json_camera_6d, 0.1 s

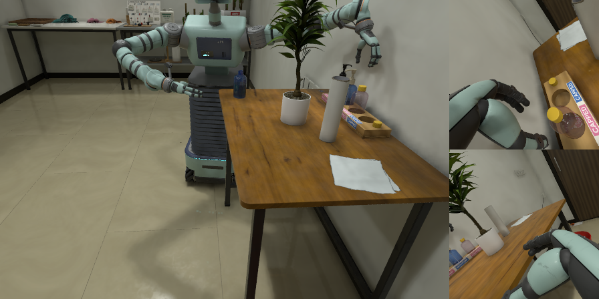R -111 -253 1201, 94 7 34, 27 48 -83, 81, tips 13 -7 104, 18 86 105, 3 85 105. L 535 -334 1077, -2 87 49, -43 -45 78, 47, tips 15 -10 105, 20 -70 105, 5 -70 105. Base. Camera 1180, 2 -87 -49
{"right": {"position": [-0.111, -0.253, 1.201], "rotation": [0.222, -0.874, -0.432, 0.270, 0.481, -0.834], "gripper": 0.081, "thumb": [0.013, -0.007, 0.104], "index": [0.018, 0.086, 0.105], "middle": [0.003, 0.085, 0.105]}, "left": {"position": [0.535, -0.334, 1.077], "rotation": [-0.904, 0.193, -0.381, -0.426, -0.455, 0.782], "gripper": 0.047, "thumb": [0.015, -0.010, 0.105], "index": [0.020, -0.070, 0.105], "middle": [0.005, -0.070, 0.105]}, "base": [0.000, 0.000, 0.000]}

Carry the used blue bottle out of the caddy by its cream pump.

{"right": {"position": [-0.111, -0.253, 1.200], "rotation": [0.221, -0.874, -0.432, 0.270, 0.481, -0.834], "gripper": 0.081, "thumb": [0.012, -0.008, 0.104], "index": [0.018, 0.086, 0.105], "middle": [0.003, 0.085, 0.105]}, "left": {"position": [0.534, -0.353, 1.102], "rotation": [-0.897, 0.201, -0.395, -0.442, -0.452, 0.775], "gripper": 0.050, "thumb": [0.013, -0.008, 0.105], "index": [0.020, -0.070, 0.105], "middle": [0.005, -0.070, 0.106]}, "base": [0.000, 0.000, 0.000]}
